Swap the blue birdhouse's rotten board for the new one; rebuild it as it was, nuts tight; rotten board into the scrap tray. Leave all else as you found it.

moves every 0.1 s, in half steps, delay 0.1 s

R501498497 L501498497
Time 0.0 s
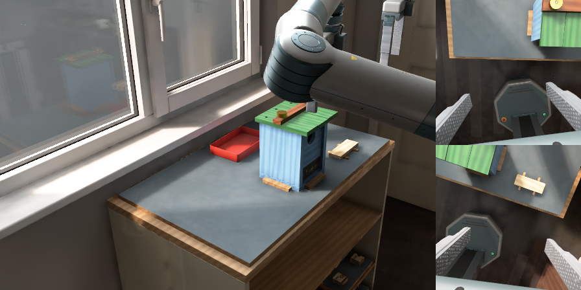C528 R622610583500600500552500586128e694556626 L560613518500600500551500586128e533565439

B504500499
B513500496
B526500492
B537500488
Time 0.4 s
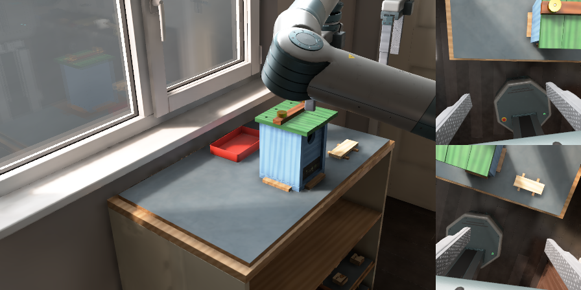C528 R620609586500600500553500585128e691557628 L557613521500600500552500585128e528565444

B544499486
B546499485
B543499486
B535500489
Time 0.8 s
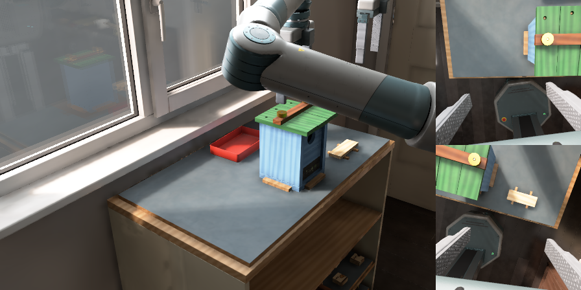C528 R607610600500600500556500583128e682557638 L542614538500600499556500583128e511565461

B524500492
B511500496
hold
hold
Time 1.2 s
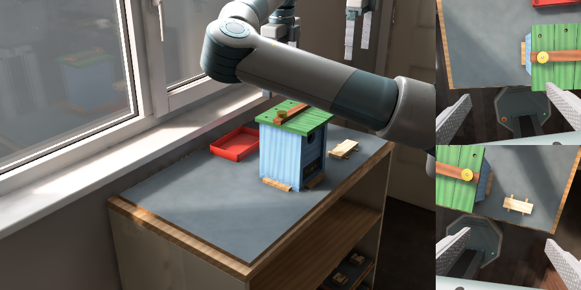C528 R604610604500600500557500582128e680556641 L538613543500600500557500582128e506564466

R504524503500516500460 L507506519500518500460e508492521 B501500500
R500556513500536500460 L505518548500540500460e513492542
R499596527500560500460 L509530584500568500460e520506575
R505620533500578500475 L517538607500588500460e524528602
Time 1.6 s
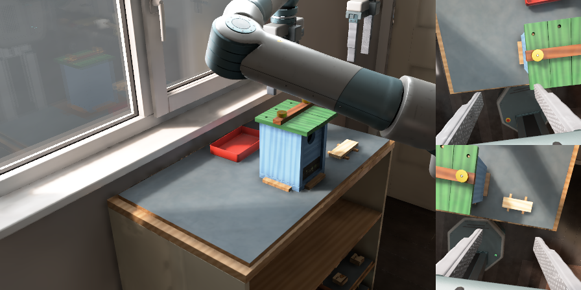C528 R604617605500600500570500572070e681559642 L539615549500600500571500571088e507563472

R513634532500588500500 L527550609501600502460e524546608
R513640532500592500500 L525564601503602501488e523556600
R511644532501594502500 L518572571503588501500e514560571
R508646531501596502500 L508570540503570501500
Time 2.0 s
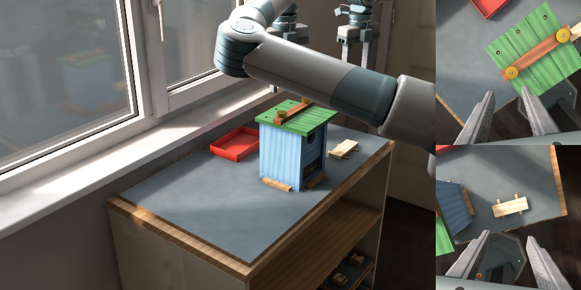C528 R606640611500600500596500530063e684569645 L543625566500600499597500524046e511571488

R508646531503596501500 L503556516503544501500
R508644531502596499500e502564514 L502542504
R510644531500596500500e501558511 L502524499
R509642529501594502500
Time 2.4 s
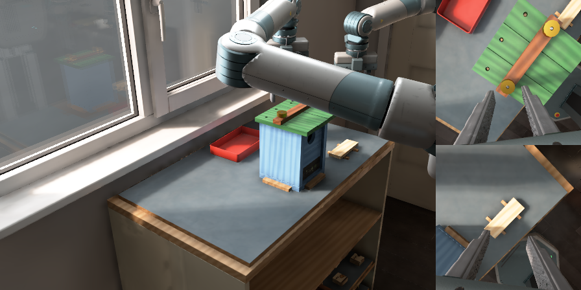C528 R607663617501600500597499476063e684579647 L543633568500600500600500505046e511577490

R507632523501584502500 L501504497500500500500
R506612513501572502500
R503584505501548502500 L500498496
R502556499501528502500
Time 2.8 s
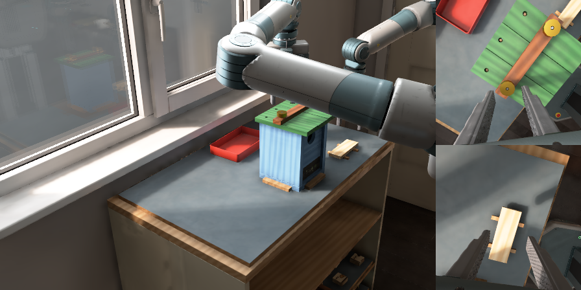C528 R608683620500600500579500438063e683588648 L543634568500600500600500505046e511577490

R501530497
hold
hold
hold
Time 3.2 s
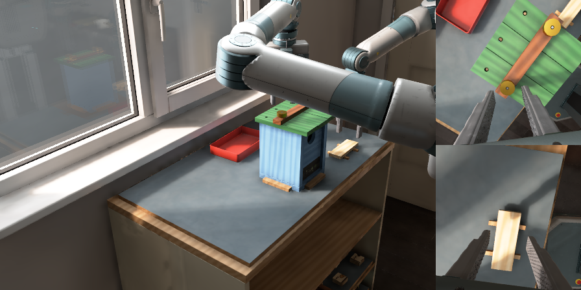C528 R608687620500600500575500434063e683590648 L543634568500600500600500505046e511577490

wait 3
R500496496 L502496495
R502494495
L502496495
hold
R501498497
